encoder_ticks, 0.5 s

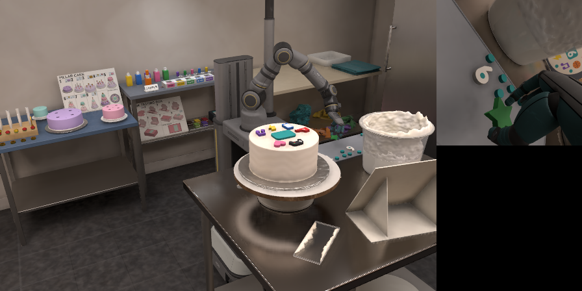R joints -41 25 24 116 -64 54 106, 332 298 64, -1 -19 -98, 100 -3 0, 23, tips 12 15 104, 13 64 105, 6 37 54. Torso joints 593. Base. Camera 1787 -978 895, -83 37 -42, 43 90 -4
1582,2330,2321,3363,1318,2668,3254,23,12,15,104,13,64,105,6,37,54,593,0,0,2048

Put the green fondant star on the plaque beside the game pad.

1706,2147,2302,3456,1394,2572,3047,8,13,25,102,14,54,103,6,38,53,593,0,0,2048
